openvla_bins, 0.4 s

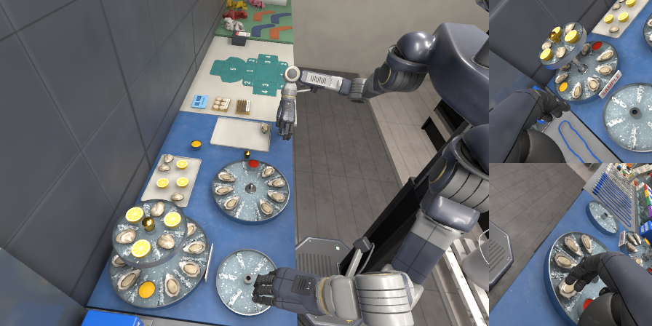R 183 -138 1148, -7 68 73, -8 72 -69, 61, tips 15 9 124, 23 85 125, 6 85 125, -10 40 66, -22 39 59. L 92 289 569, -7 68 73, 90 36 -25, 96, tips 15 12 123, 21 -106 124, 4 -106 125, -13 -107 122, -28 -104 102. Base. Camera 910, 6 -68 -73

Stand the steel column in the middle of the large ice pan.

140 56 153 126 146 146 164 128 128 128 128 128 128 128 128 128 128 128 128 128 128 128 128 128 128 128 128 128 255 128 128 128 128 128 128 128 128 128 128 128 128 128 128 128 128 128 128
